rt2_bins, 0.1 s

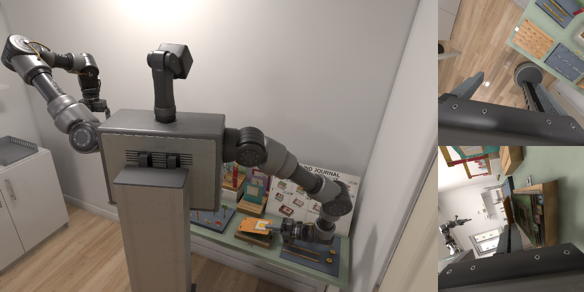R 288 -391 878, 33 92 -21, -6 -20 -98, 3. L 425 436 1292, 0 0 -100, 0 -100 0, 110. Base. Camera -719 -216 1797, 89 6 -45, 8 -100 3

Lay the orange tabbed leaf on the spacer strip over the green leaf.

0 128 128 128 128 128 128 255 128 128 128 128 128 128 0 128 128 128
